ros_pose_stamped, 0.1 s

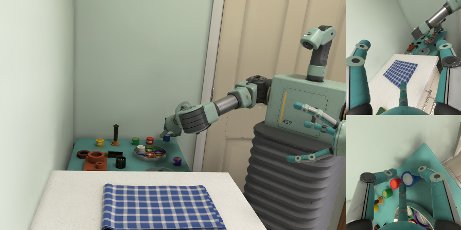R 119 -627 868, -30 -65 -70, 29 63 -72, 37, tips 0 -24 145, 25 12 147, -25 12 147. L 476 117 1184, 5 -100 -8, -100 -4 -3, 142, tips 0 82 147, 71 -41 147, -71 -41 147. Base. Camera 1366 373 1455, -75 -59 -29, -63 77 9
right_pose: {position: {x: 0.1187, y: -0.6266, z: 0.8677}, orientation: {x: -0.196, y: -0.900, z: 0.381, w: 0.082}}
right_gripper: {position: 0.0371}
right_thumb: {thumb_x: 0.0000, thumb_y: -0.0244, thumb_z: 0.1454}
right_index: {index_x: 0.0249, index_y: 0.0121, index_z: 0.1465}
right_middle: {middle_x: -0.0248, middle_y: 0.0121, middle_z: 0.1466}
left_pose: {position: {x: 0.4760, y: 0.1170, z: 1.1841}, orientation: {x: 0.525, y: -0.516, z: 0.497, w: 0.460}}
left_gripper: {position: 0.1421}
left_thumb: {thumb_x: 0.0000, thumb_y: 0.0820, thumb_z: 0.1466}
left_index: {index_x: 0.0711, index_y: -0.0410, index_z: 0.1465}
left_middle: {middle_x: -0.0711, middle_y: -0.0410, middle_z: 0.1465}
base: {forward: 0.0000, left: 0.0000, turn_left: 0.000}

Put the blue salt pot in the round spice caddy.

right_pose: {position: {x: 0.1519, y: -0.6215, z: 0.9117}, orientation: {x: -0.165, y: -0.906, z: 0.383, w: 0.069}}
right_gripper: {position: 0.0225}
right_thumb: {thumb_x: 0.0000, thumb_y: -0.0243, thumb_z: 0.1455}
right_index: {index_x: 0.0192, index_y: 0.0113, index_z: 0.1446}
right_middle: {middle_x: -0.0190, middle_y: 0.0108, middle_z: 0.1446}
left_pose: {position: {x: 0.4760, y: 0.1174, z: 1.1840}, orientation: {x: 0.525, y: -0.516, z: 0.497, w: 0.459}}
base: {forward: 0.0000, left: 0.0001, turn_left: 0.000}
